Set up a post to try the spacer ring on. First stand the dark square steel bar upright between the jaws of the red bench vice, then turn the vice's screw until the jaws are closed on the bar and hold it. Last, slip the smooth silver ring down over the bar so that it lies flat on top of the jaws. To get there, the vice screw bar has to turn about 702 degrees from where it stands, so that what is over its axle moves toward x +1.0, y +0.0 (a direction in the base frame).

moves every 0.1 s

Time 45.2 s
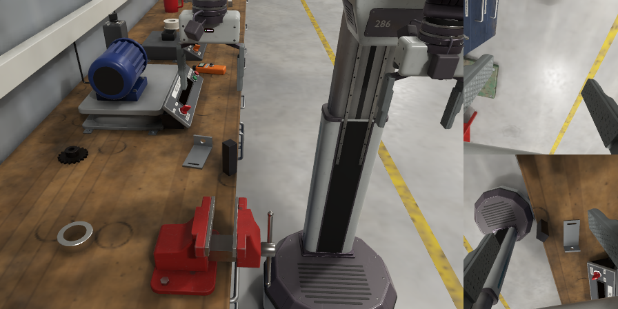C535 R483581424500600500400500503104e469481478 L574583390500600500600500497104e625478412

R501499501 L501499501
R502501501 L501501501
R502507501e500508498 L501507501e498509500
R502515502e500516498 L502515502e498517500
R501523502e499524498 L502523502e498525499
R501527501e498527496 L501528501e497528497
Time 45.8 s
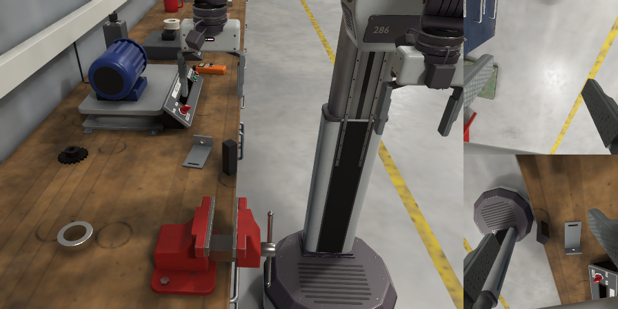C535 R483586424500600500400500503104e469486477 L574588390500600500600500497104e625482412

R501527501e498527496 L501528501e497528497
R501524501e499525497 L501525501e498526499
R501521501e500524499 L501521501e499524500
R501522502e500525498 L502522502e498525500
R502522501e500525498 L502523502e498525500
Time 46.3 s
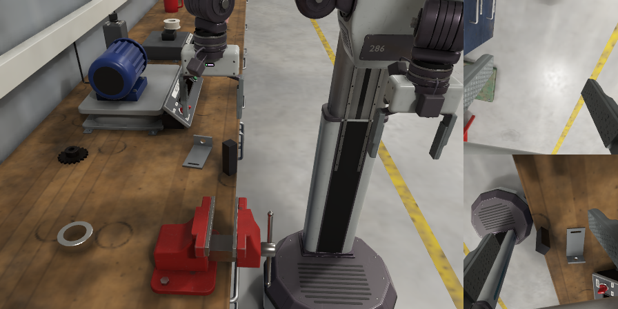C535 R483598424500600500400500503104e468498477 L574600390500600500600500497104e625494411

R501522501e500524498 L502523501e498525500
R501522501e500524498 L501523501e498525500
R501523501e500524498 L501523501e498525500
R501520501e501523499 L501520501e499524501
R501514501e502518500 L501514501e499519502
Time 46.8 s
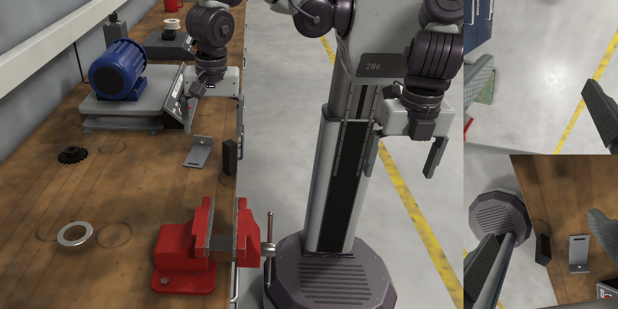C535 R483609424500600500400500503104e468509477 L574611390500600500600500497104e625506412

hold
hold
hold
hold
hold
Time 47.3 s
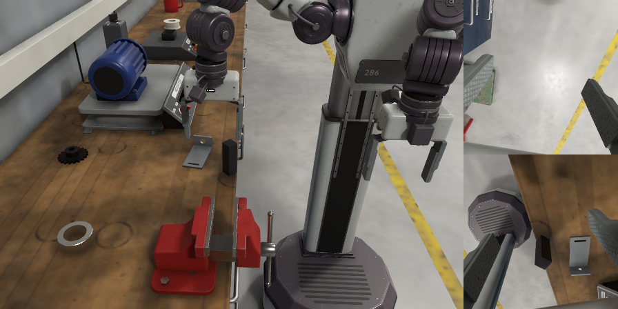C535 R483611424500600500400500503104e469511478 L574612390500600500600500497104e625508412

R501503507497497499471
R502506513494494498500
R502510522490491497500
R502513526488489497500
R502515529487487496500
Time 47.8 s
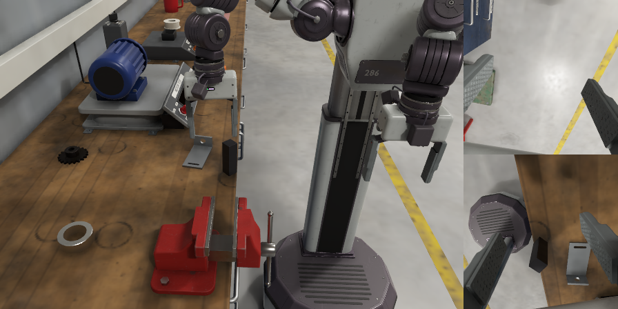C535 R482614430504599489400503493081e465518492 L574613390500600500600500497104e625508412

R503515528487486496500
R504514528486486496500
R504515529486487496500
R504514530486487495500
R503514531486487495500
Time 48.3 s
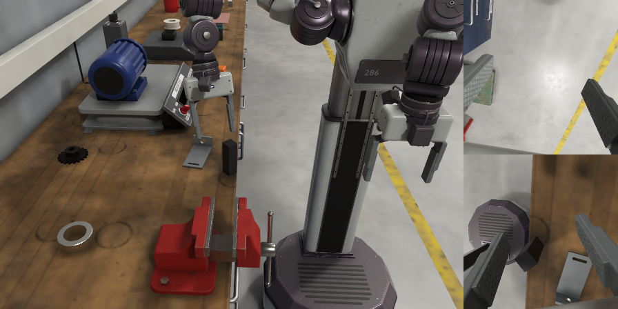C535 R483621443516594470405507470075e469524519 L574613390500600500600500497104e625508412

R503514531486486495500
R503514531486486496500
R504514531486486496500
R504513531486486496500
R503513530487487496500
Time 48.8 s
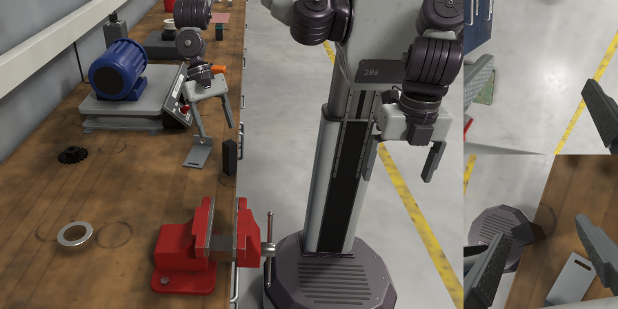C535 R484628457532583455415504448075e479531539 L574613390500600500600500497104e625508412

R503512529488487496500
R503510524490490497500
R503506518493493498500
R502503510496496499500
hold
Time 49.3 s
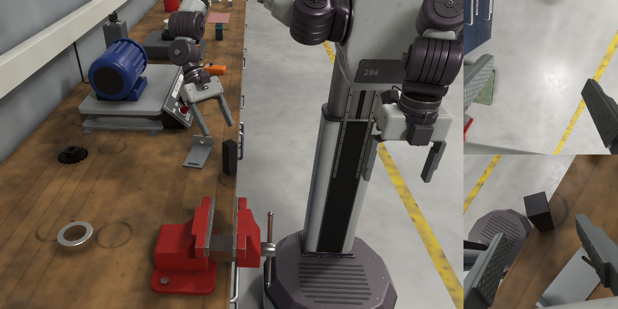C535 R485633467543574449423500436075e482535544 L574613390500600500600500497104e625508412

hold
hold
hold
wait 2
R502499502
hold
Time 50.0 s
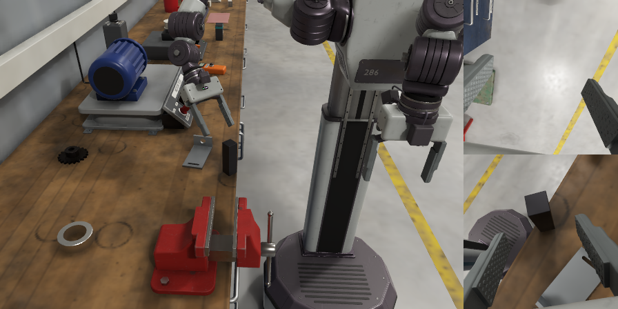C535 R485633467543574449424500435075e482535544 L574613390500600500600500497104e625508412

hold
hold
R507506493500500500477
R514514484
R520523475
R520526474
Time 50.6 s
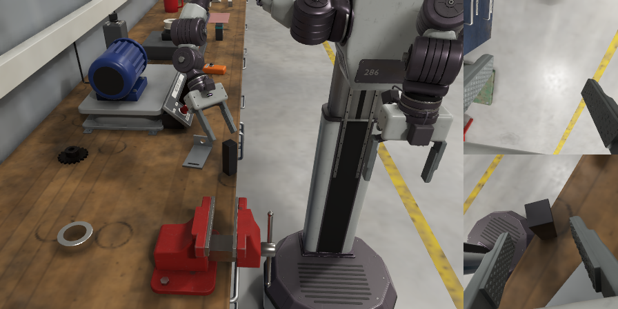C535 R489637462543574449424500435059e478540542 L574613390500600500600500497104e625508412

R518523479
R512516487500500500463
R507508495
R504504499
hold
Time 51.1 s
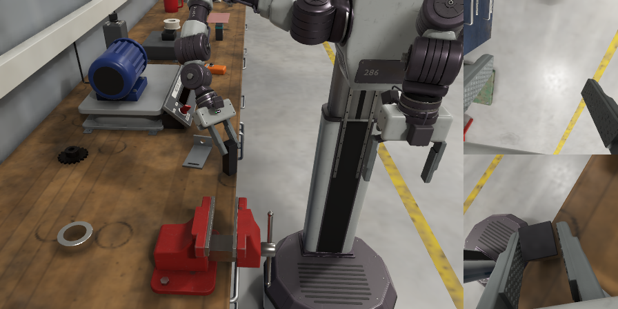C535 R494645456544574449424500435035e473547538 L574613390500600500600500497104e625508412

hold
hold
R500487497500502500490 L493505503501498504460
R499474492500505500490 L485511506503496508460
R499457482500508500490e511483509 L475519510505494512460
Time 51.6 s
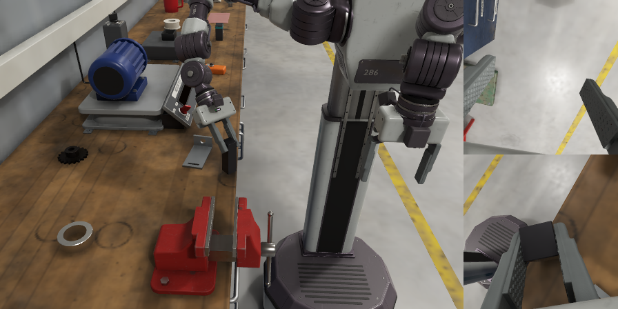C535 R493641454542574448422500437030e474545538 L571615391496600502600504499096e626510410

R499448474500510500500 L471522511506493515460
R499447463499513500500 L465524513507492517460
R497452455499515500500 L464523512507491518460
R497461448499516500500 L463522512507491518460
R495467444499516499500 L464521511507491518460
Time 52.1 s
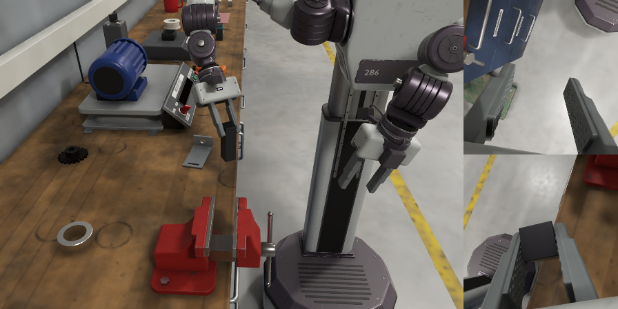C535 R492620437530575441411500455030e474537536 L555625396470595509595528513051e631525400

R496472441499516499500e471505457 L465519512507491518460
R496476440499516500500 L467516511507491518460
R497478440499516500500 L468513511506491518467
R497480440499516500500 L469511510506491518500
R496483439499516500500 L471509509506490518500
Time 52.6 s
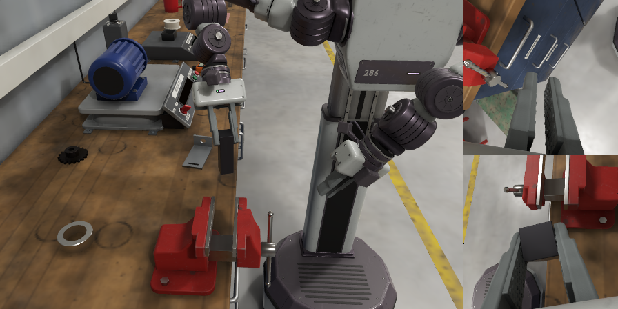C535 R491610409514575436402501479030e460540512 L539633400444582512581551530006e635544394

R496487438499516500500 L473508507506490518500
R496492439499514500500 L475507505505489518500
R497496442499512500500 L477506503505488518500
R498499452499509500500 L480506502504487517500
R499499466499507500500e503531451 L483506500504487516500
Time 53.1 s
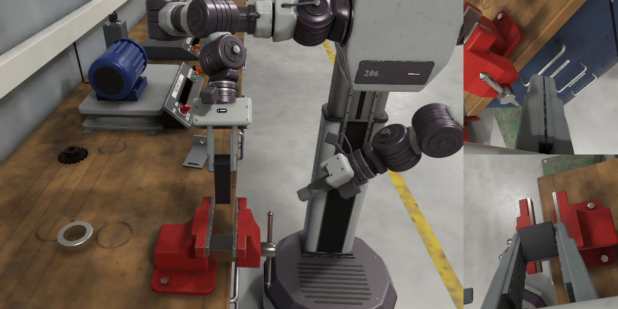C535 R489608381501575434400501500030e454561476 L526637401422562506557567548000e640565392

R500498483 L488507497503486515500
L492508495502485514500
R501497502 L496510493502483512500
L497513490502483511500
L492516487502483510500
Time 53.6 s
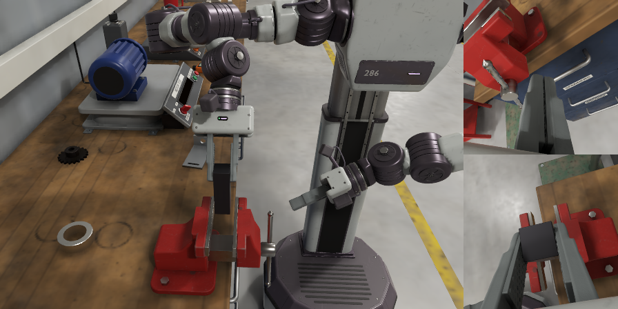C535 R489608376498574433400501503030e455564470 L522642398411544488528574561000e644585395

L485519486501485508500
L479515490500491505500
L479511493
L485505497
hold
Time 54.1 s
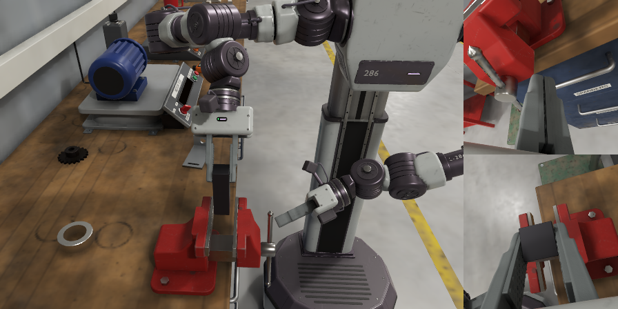C535 R489609376499575433400501503030e455564470 L514649393411538476514575565000e637597400

hold
hold
hold
hold
hold
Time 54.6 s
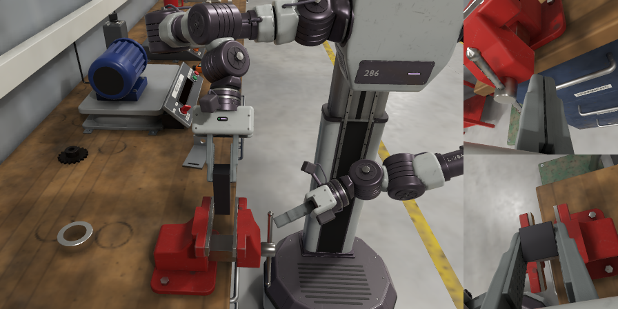C535 R489609376498575433400501503030e455564470 L513649392411538476514575565000e636597400

L502498503
hold
hold
hold
hold
R502504497499501501500
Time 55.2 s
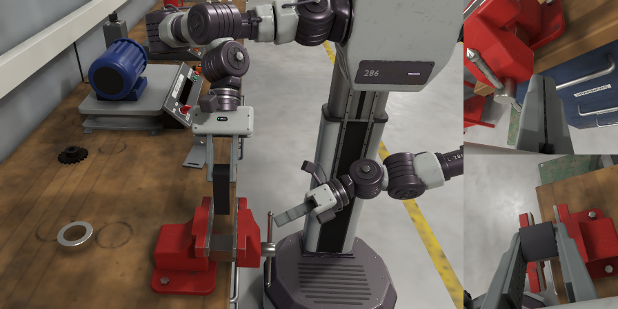C535 R489609376498575433400501503030e455564470 L514649393411538476514575565000e637597400

R502510494498501501500
R502518494
R501521498
R501526502
R501529503
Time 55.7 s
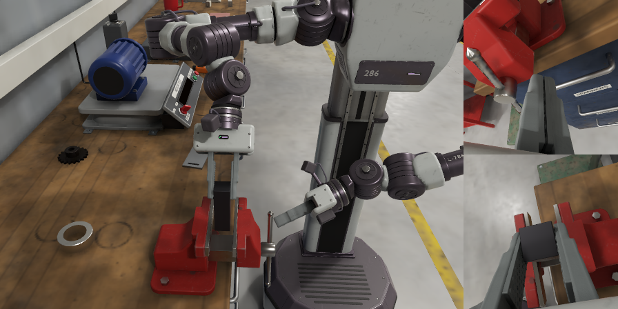C535 R489618373497574432400500504030e455567470 L514649393411538476514575565000e637597400

R501526503
R501521502
R502515502
R501511502
R502505503
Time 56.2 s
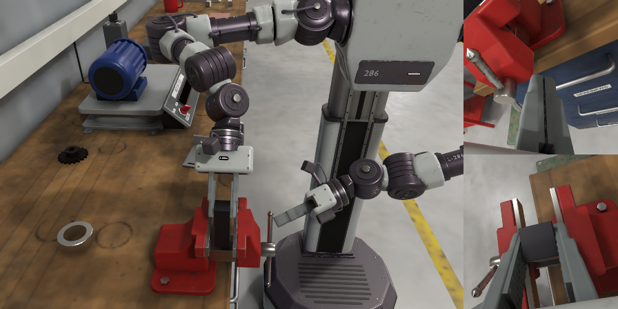C535 R489629373497574432400500504030e455569472 L514649393411538476514575565000e637597400

hold
hold
hold
hold
R501501501501500500518
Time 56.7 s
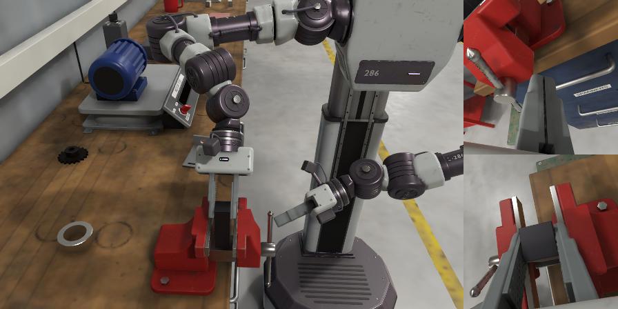C535 R489629374497573432400500504030e455569472 L514649393411538476514575565000e637597400

hold
hold
hold
hold
hold
R501492502 L496498499500499501500
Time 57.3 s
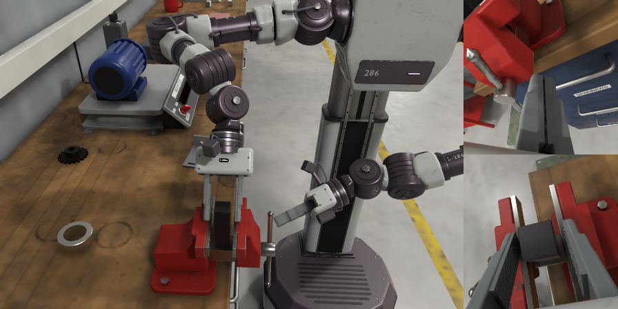C535 R489630374497574433400500504048e455569471 L514649393411538476514575565000e636597400

R502481504 L486497496
R499467506 L480494493
R493457510500502500500 L482490492
R479461513501506499540 L489484490
R463479517503511499540 L496476486
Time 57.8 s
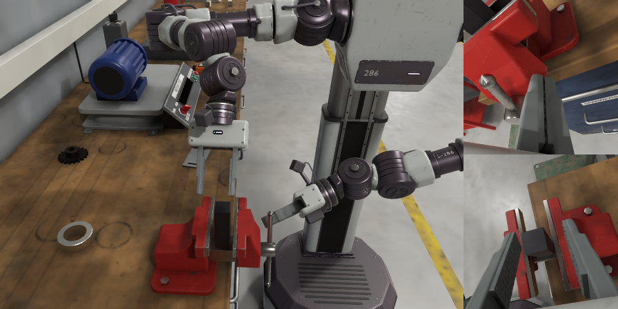C535 R486616376496574433400500507048e454564474 L507646389411537475513575565000e630596401

R449498519504515498540 L499471476
R442509519505516498540 L499472462
R441513519504516498540 L498482449
R443515519504516499534 L497494440
R444518519504516499500 L499518444
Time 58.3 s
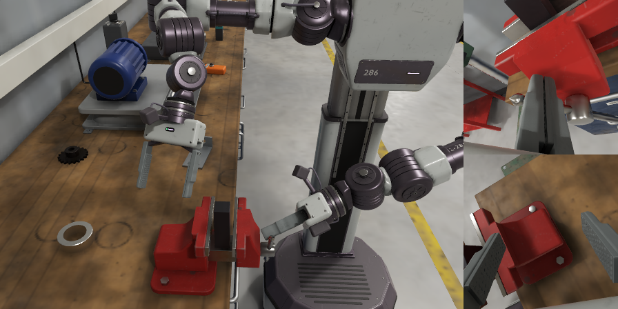C535 R457620385481579442406502533093e454555484 L505638370410538477514575565000e629588398

R445521519504515499500 L499535452
R447523519504514499500 L500549465
R448526519504514499500 L502559483
R450529519503513499500 L503560504
R452531519503512499500 L503555525
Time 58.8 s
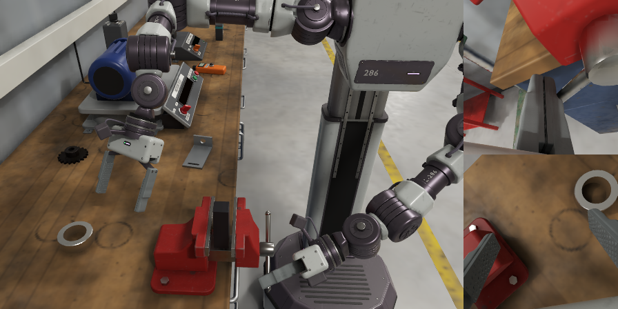C535 R432633393471583452415502553104e454553486 L504660361410537476513575565000e616601408

R454532520503511499500 L503542541
R456532519502511499500 L504530554
R462528516502509500500 L504510561
R471521513502507500500 L503489561
R483513509501505500500 L502469554
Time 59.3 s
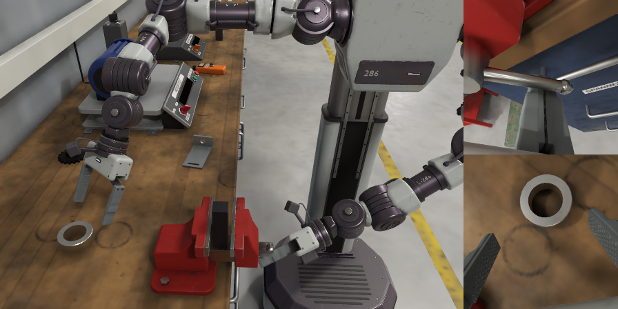C535 R413646399466585460424500565104e454558483 L505666383411537474513575565000e623609410

R493505506 L502454543
R499500503 L500443527
L499438509
L498442487
L498451467
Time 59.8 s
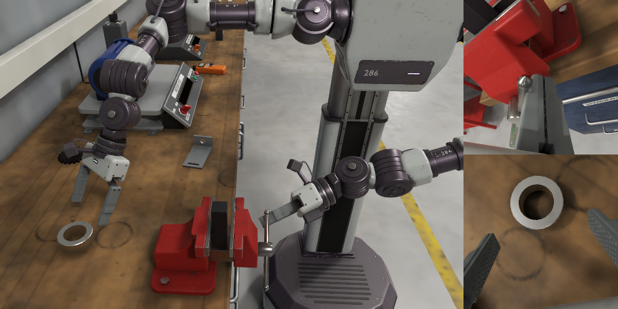C535 R412647400465585461425500566104e454559483 L505644388411538475514575565000e629596401

R502499500 L497464455
L497479443
L498502442
R501499501 L498522444
L499540455
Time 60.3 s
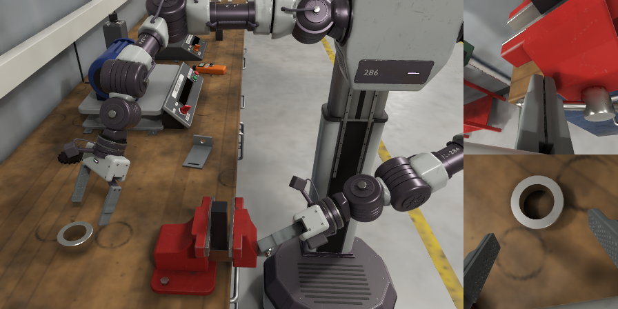C535 R412647400465585461425500566104e454559483 L503640367410537477514575565000e625590400

L500552469
L502560488
L503560509
L503552529
R502498502 L505540544
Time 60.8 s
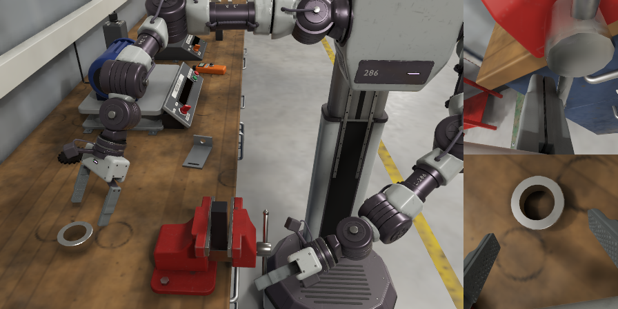C535 R412647400465585461425500566104e454559482 L502665364410537475513575565000e613605411

L504525556
L504505562
R501498501 L503484560
L502466553e518485484
L501452540e511471479
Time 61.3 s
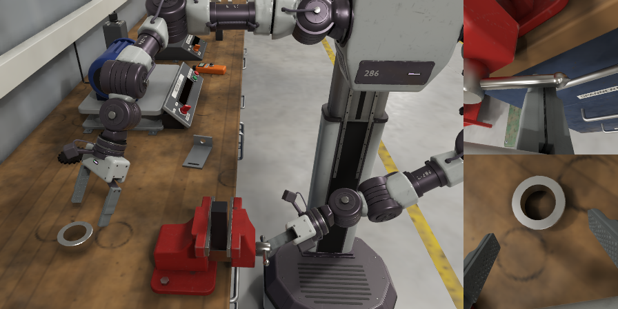C535 R412647400465585461425500566104e454559482 L504662387411538474513575565000e624608409

L500441524e507462476
L499439503
L499443482
R501498501 L498455464
L497468452
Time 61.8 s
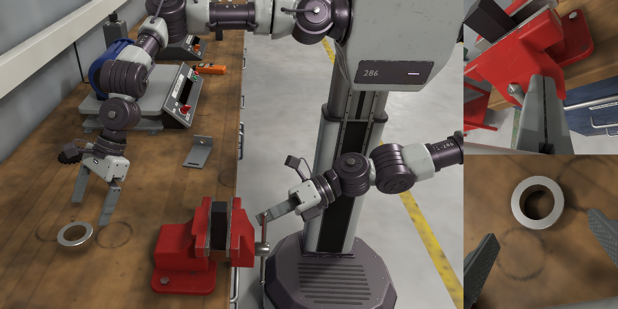C535 R412647400465585461425500566104e454559483 L503639383411538476514575565000e627591399

L498486447
L499502452
L500511464
R501499501 L502513475
L503509484
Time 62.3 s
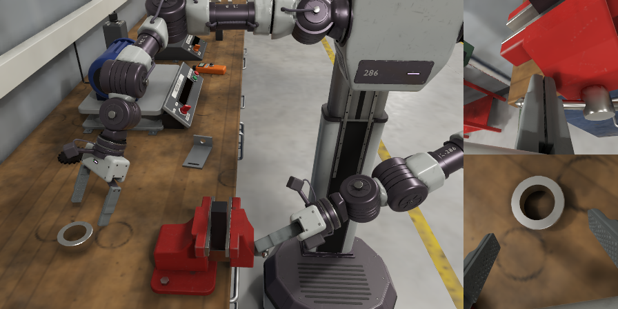C535 R412647400465585461425500566104e454559483 L501640367410537476514575565000e623589400

L504506491
L504504493
hold
hold
R501499499
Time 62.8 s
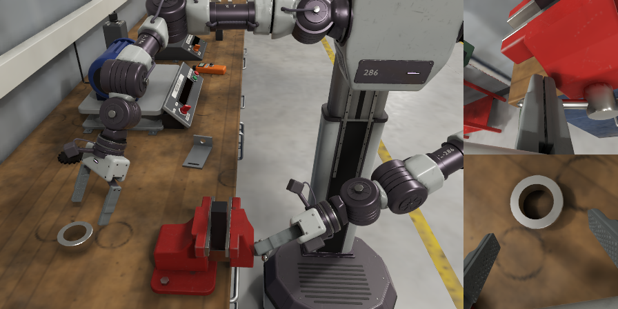C535 R412647401465585461425500566104e454559483 L501641366410537476513575565000e622590400

hold
hold
R495506493500500500493 L513500499
R489514486500500501500 L524498501
R484523480 L538498502
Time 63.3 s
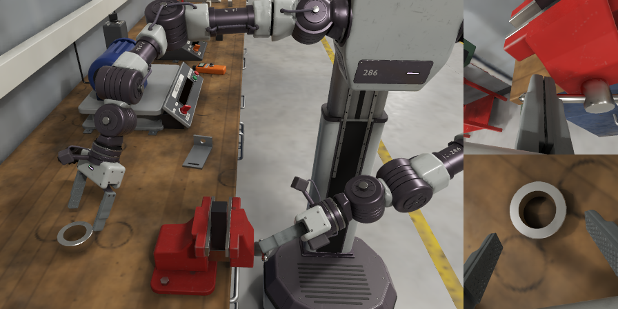C535 R409651397465585461425500566097e454563480 L505640366410537476513575565000e625589399

R484525479 L548500501
R487521483 L542497503
R491515490499501501464 L531497504
R494508497 L516499504
R497505500
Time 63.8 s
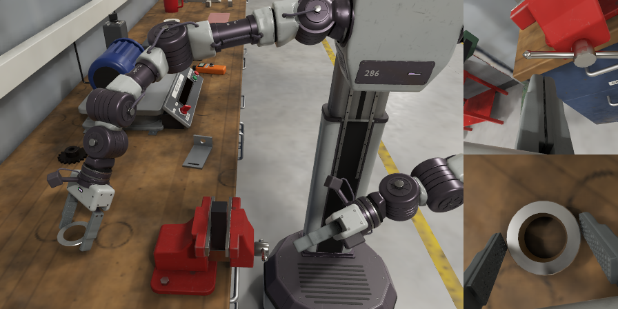C535 R404659390464585461426500567080e456574471 L520639367411537475513575565000e642587396

R500501501500500500500
hold
hold
R502499501 L502499501
hold
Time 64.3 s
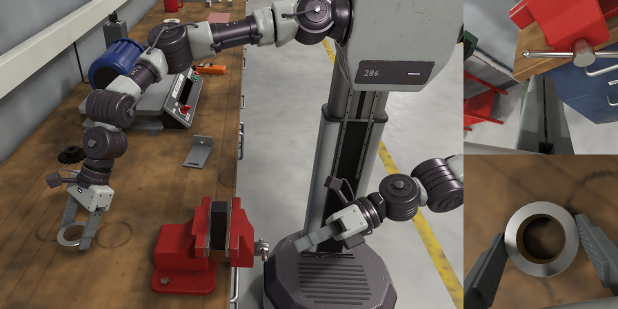C535 R404659390465585461426500567075e456574470 L520639367411537475513575565000e642587396

R503492501500499500500
R505480500500497500500 L501499501
R508463499500495500500
R514449498500493500500
R521442498500490500500
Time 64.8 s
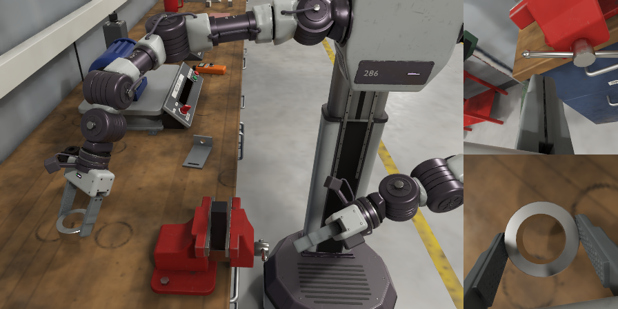C535 R407646390467585458421500562075e455569474 L520639367411537475513575565000e642587396

R528442496500487500500
R536446494500485500500
R543451492500483500500
R551459491500481500500
R557466490499480500500
